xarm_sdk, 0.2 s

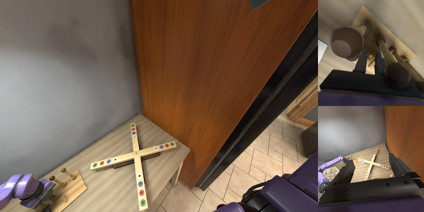R 344 -275 1607, 67 42 -61, 43 -89 -15, 94. L 425 461 846, 0 -1 -100, 85 -53 1, 24. Base. Camera 132 -26 1566, 74 -24 -63, -31 -95 0
right.set_servo_cartesian([344.2, -274.5, 1607.3, -166.1, -50.7, 14.7])
right.set_gripper_position(850)
left.set_servo_cartesian([425.0, 460.9, 845.8, 179.7, 0.4, 57.9])
left.set_gripper_position(221)
base.move(0.0, 0.0, 0.0)

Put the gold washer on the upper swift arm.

right.set_servo_cartesian([343.7, -274.7, 1607.4, -166.0, -50.7, 14.6])
left.set_servo_cartesian([424.8, 460.0, 882.7, 179.8, 0.5, 58.0])
left.set_gripper_position(0)
